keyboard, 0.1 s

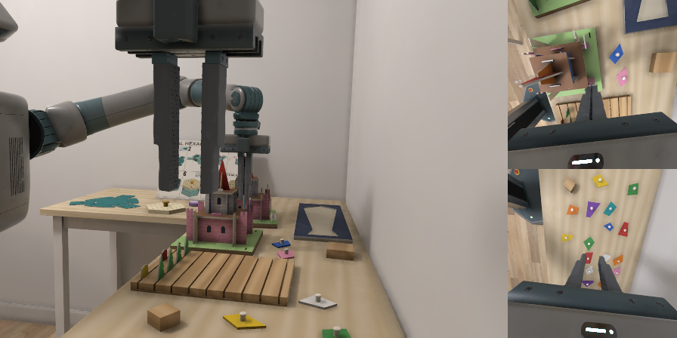R -61 51 371, 0 100 0, 98 0 -21, 30. L -20 187 1040, 0 100 0, 99 0 -15, 2. Base. Camera 340, 0 11 99, 100 -3 0

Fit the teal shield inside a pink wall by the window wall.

L> a1 f2 x2
